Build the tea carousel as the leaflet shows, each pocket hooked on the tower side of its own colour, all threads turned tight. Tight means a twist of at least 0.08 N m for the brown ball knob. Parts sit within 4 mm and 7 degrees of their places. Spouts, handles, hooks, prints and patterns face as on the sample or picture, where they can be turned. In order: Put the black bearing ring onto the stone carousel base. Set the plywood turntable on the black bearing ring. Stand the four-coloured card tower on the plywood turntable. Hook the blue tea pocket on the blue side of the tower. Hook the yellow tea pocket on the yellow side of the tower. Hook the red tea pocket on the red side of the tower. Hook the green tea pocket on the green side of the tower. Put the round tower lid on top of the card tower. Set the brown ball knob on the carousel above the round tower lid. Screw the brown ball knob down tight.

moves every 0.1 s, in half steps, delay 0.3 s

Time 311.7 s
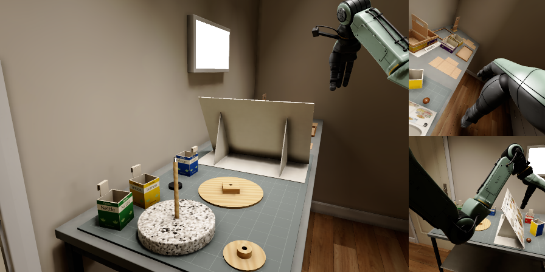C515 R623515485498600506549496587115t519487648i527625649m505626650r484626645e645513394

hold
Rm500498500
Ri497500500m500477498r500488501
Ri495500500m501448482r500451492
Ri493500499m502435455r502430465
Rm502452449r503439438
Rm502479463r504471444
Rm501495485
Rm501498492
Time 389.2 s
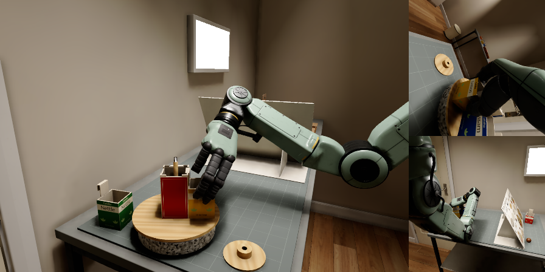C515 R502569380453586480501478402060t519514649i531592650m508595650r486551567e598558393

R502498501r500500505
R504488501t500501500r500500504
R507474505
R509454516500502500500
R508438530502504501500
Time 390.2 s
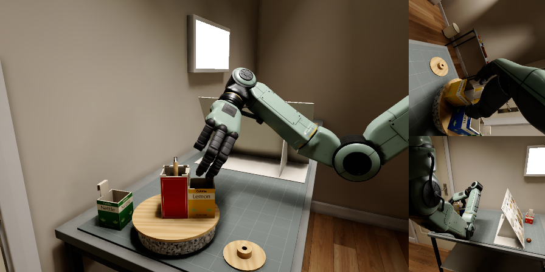C515 R504555387451585482498479402076t519509649i531604650m508603650r486548580e595554397

R479448587505510503500
R479448587505508503500
R482450587505508503500
R486450587504508501500
R488450589504506501500
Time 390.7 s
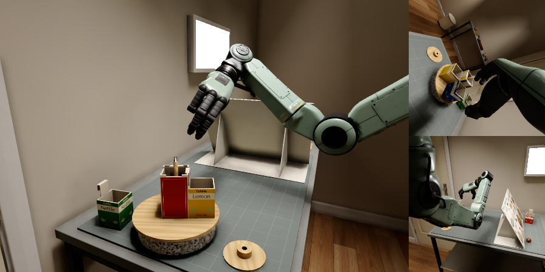C515 R499539411447584489490481402076t519509649i531604650m508603650r486548580e589541411

R493450592504506501500
R499454594504506501500
R506456594504506501500
R511460593504506501500
R520466594505506503500
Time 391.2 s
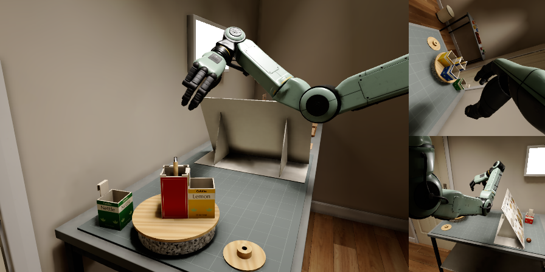C515 R495525436446584495484485402076t519509649i531604650m508603650r486548580e584523425

R528474594505506503500
R534480596505506503500
R537484594507508505500
R542492594507508505500
R543500593505506503500
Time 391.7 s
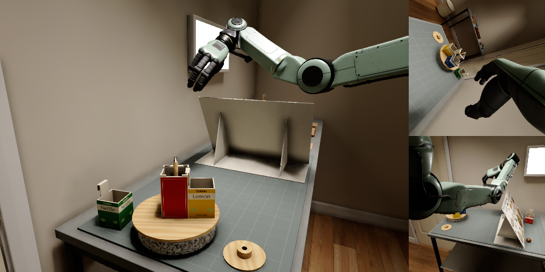C515 R499515463445583501480487403076t519509649i531604650m508603650r486548580e587505439

R547508591504506505500
R549518587505508506500
R549530584507508505500
R550540578508508506500
R552550572507512507500
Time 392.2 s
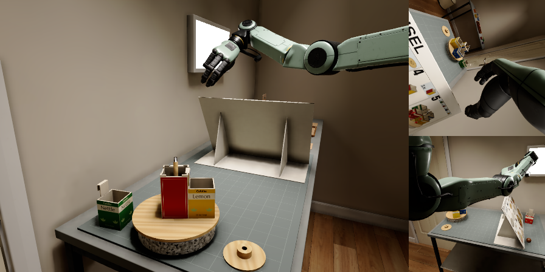C515 R510513489441581507475490404076t519509649i531604650m508603650r486548580e596493450

R553562563507514507500
R553568553509516508500
R554576545510518510500
R551578535509520511500
R550580530509522511500
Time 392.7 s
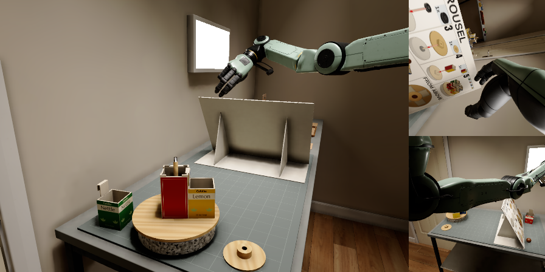C515 R524526511437576518466494406076t519509649i531604650m508603650r486548580e608496457

R549586524511522512500
R544590521511522512500
R537592520510520510500
R528588519509518508500
R513572516508512506500
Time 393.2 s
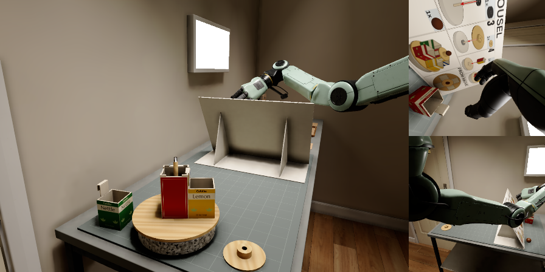C515 R539548522435567537449498414076t519509649i531604650m508603650r486548580e621526452

R501554513505506503500
R496530509502504501500
R497512505
R497502501
hold
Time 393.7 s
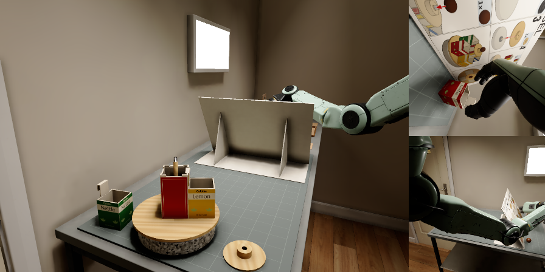C515 R544569527437559550438500422076t519509649i531604650m508603650r486548580e628540445

hold
hold
R495510504
R490522508t500502500i500498500m500498500
R483534515t500505500i500495500m500495500
R478540519t500505500i500495500
